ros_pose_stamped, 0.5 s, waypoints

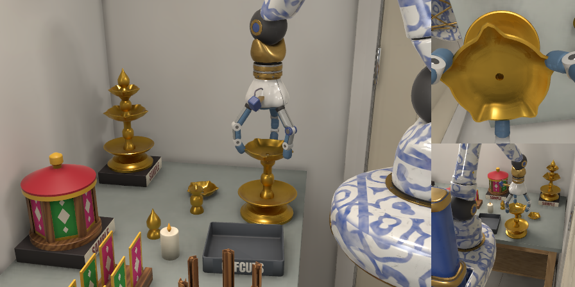R 373 -148 168, -1 2 -100, 79 -61 -2, 96, tips 0 -60 146, 47 26 147, -47 26 147. Base. Camera 237 842 555, 23 -91 -36, -97 -24 -2
pose: {position: {x: 0.3732, y: -0.1479, z: 0.1676}, orientation: {x: -0.898, y: -0.441, z: -0.001, w: 0.013}}
gripper: {position: 0.0960}
thumb: {thumb_x: 0.0000, thumb_y: -0.0603, thumb_z: 0.1463}
index: {index_x: 0.0470, index_y: 0.0259, index_z: 0.1465}
middle: {middle_x: -0.0472, middle_y: 0.0262, middle_z: 0.1466}
base: {forward: 0.0000, left: 0.0000, turn_left: 0.000}

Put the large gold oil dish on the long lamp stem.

pose: {position: {x: 0.3730, y: -0.1512, z: 0.1663}, orientation: {x: -0.898, y: -0.440, z: -0.001, w: 0.013}}
gripper: {position: 0.0811}
thumb: {thumb_x: 0.0000, thumb_y: -0.0522, thumb_z: 0.1465}
index: {index_x: 0.0429, index_y: 0.0204, index_z: 0.1465}
middle: {middle_x: -0.0430, middle_y: 0.0208, middle_z: 0.1465}
base: {forward: -0.0001, left: -0.0001, turn_left: 0.000}
